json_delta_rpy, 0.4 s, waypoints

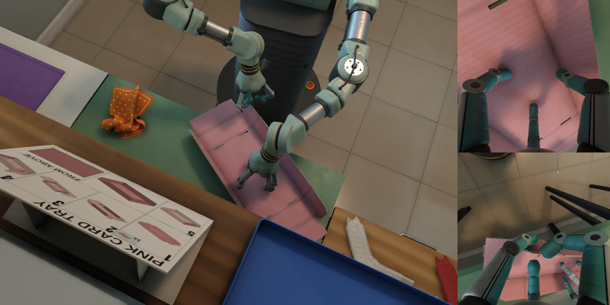R 451 -23 40, 24 19 -95, 73 61 31, 10, tips 0 0 147, 17 10 108, -17 10 108. L 706 48 26, 24 -20 -95, 74 -60 31, 83, tips 0 50 147, 43 -25 147, -43 -25 147. Base. Camera 1122 55 1191, -38 -8 -92, -28 96 3

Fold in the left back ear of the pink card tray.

{"right": {"position": {"x": 4.1, "y": -2.9, "z": -1.4}, "rotation": {"roll": 0.0, "pitch": 0.1, "yaw": 0.0}, "thumb": {"thumb_x": 0.0, "thumb_y": -0.3, "thumb_z": 0.2}, "index": {"index_x": 0.1, "index_y": 0.1, "index_z": -0.1}, "middle": {"middle_x": 0.2, "middle_y": 0.0, "middle_z": 0.1}}, "left": {"position": {"x": -1.0, "y": 0.3, "z": -17.7}, "rotation": {"roll": -0.7, "pitch": 0.3, "yaw": 0.1}, "grip": 0.69, "thumb": {"thumb_x": 0.0, "thumb_y": 0.8, "thumb_z": 0.0}, "index": {"index_x": 7.4, "index_y": -8.3, "index_z": 1.4}, "middle": {"middle_x": -7.8, "middle_y": -8.0, "middle_z": 0.9}}, "base": {"forward": 0.1, "left": 0.0, "turn_left": 0.0}}
